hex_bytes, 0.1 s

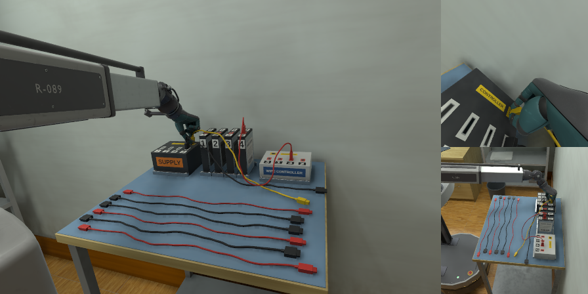R -144 287 975, 17 98 -5, 43 -3 90, 0, tips 11 42 121, 16 62 122, 7 32 70, -8 29 64, -18 30 57. Base. Camera 386, -3 31 95, 100 9 0

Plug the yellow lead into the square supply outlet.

7F97FD7EF8087F57F3FFF7ED7288497E08B88397FA8138367FF8068237FD806830800800800
